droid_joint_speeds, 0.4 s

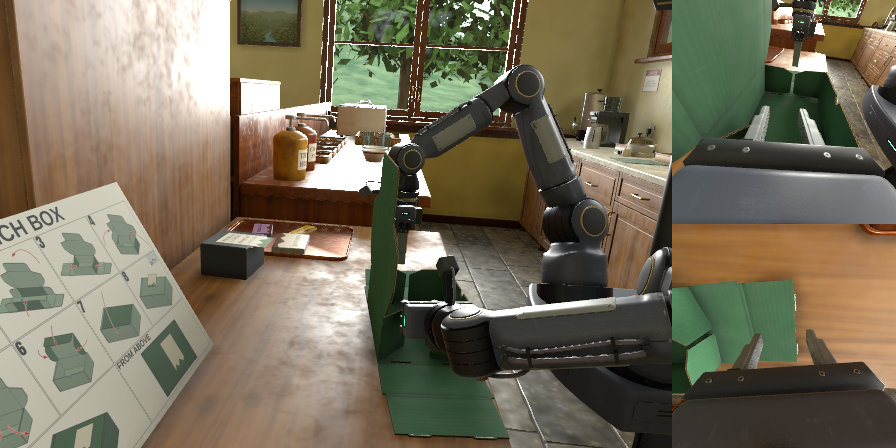R joints -16 29 -9 97 -13 57 14, 469 -161 56, 0 8 -100, 3 -100 -8, 63. L joints 66 56 63 101 11 53 -107, 463 162 72, 13 -96 -23, -99 -14 0, 41. Torso joints 396. Base. Camera 604 945 419, 1 -97 -26, -100 -3 5

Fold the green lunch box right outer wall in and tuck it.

[0.03, 0.14, -0.01, 0.09, -0.01, -0.23, 0.02, 0.43, 0.00, 0.00, 0.00, 0.00, 0.00, 0.00, 0.00, 0.62, 0.000, 0.000, 0.000, 0.000]
